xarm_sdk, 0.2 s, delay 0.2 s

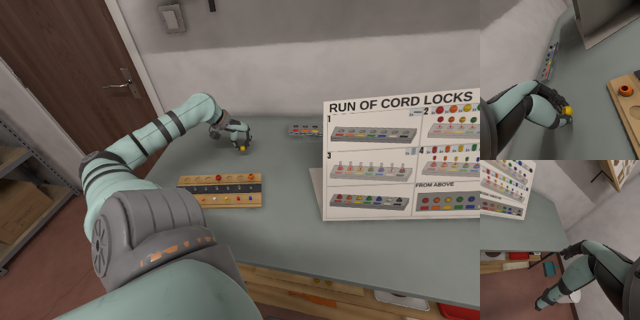R 428 -185 278, 0 0 -100, 100 0 0, 81, tips 13 -10 103, 18 89 104, 3 90 105. L 318 587 65, -1 -1 -100, -100 5 1, 11, tips 13 -26 105, 20 -49 106, 6 -49 105. Base. Head 62 39. Camera 107 77 515, 26 68 -68, 88 -46 -13
right.set_servo_cartesian([428.4, -185.2, 278.1, -179.9, 0.1, 90.0])
right.set_gripper_position(850)
right.move_thumb(12.6, -10.4, 103.3)
right.move_index(17.8, 89.0, 104.3)
right.move_middle(3.4, 89.6, 105.3)
left.set_servo_cartesian([318.5, 587.3, 64.6, 179.4, -0.5, -92.8])
left.set_gripper_position(111)
left.move_thumb(12.7, -25.9, 105.1)
left.move_index(20.5, -49.2, 105.7)
left.move_middle(5.7, -48.9, 105.4)
base.move(0.0, 0.0, 0.0)
head.move(62.5, 39.4)

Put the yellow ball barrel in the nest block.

right.move_thumb(12.6, -10.3, 103.3)
left.set_servo_cartesian([410.9, 581.0, 64.3, 179.7, -0.3, -75.1])
left.set_gripper_position(0)
left.move_thumb(13.8, -29.0, 104.5)
left.move_index(20.2, -45.9, 105.3)
left.move_middle(5.7, -49.0, 105.4)
head.move(62.4, 39.4)
